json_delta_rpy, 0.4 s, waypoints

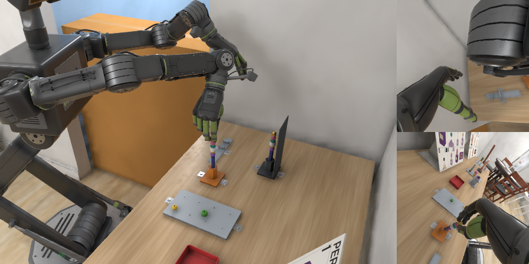R 581 -110 947, 1 -2 -100, -22 -97 1, 5, tips 14 36 124, 24 56 126, 6 56 125, -10 40 66, -21 39 60. L 597 109 1046, 0 0 -100, -100 0 0, 96, tips 15 12 123, 21 -106 124, 4 -106 125, -13 -107 122, -28 -104 102. Base. Camera 660 -936 1515, -12 82 -56, 99 14 -1

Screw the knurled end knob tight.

{"right": {"position": {"x": 0.3, "y": -1.9, "z": 2.8}, "rotation": {"roll": 0.5, "pitch": 0.3, "yaw": 38.5}, "grip": 0.00, "thumb": {"thumb_x": 2.0, "thumb_y": 11.0, "thumb_z": -3.0}, "index": {"index_x": -2.1, "index_y": -7.9, "index_z": -2.9}, "middle": {"middle_x": 0.0, "middle_y": -1.9, "middle_z": -0.8}, "ring": {"ring_x": 0.0, "ring_y": -0.1, "ring_z": -0.1}, "little": {"little_x": 0.2, "little_y": 0.0, "little_z": 0.0}}, "left": {"position": {"x": -0.1, "y": -1.2, "z": 0.3}}, "base": {"forward": 0.1, "left": 0.1, "turn_left": 0.0}}
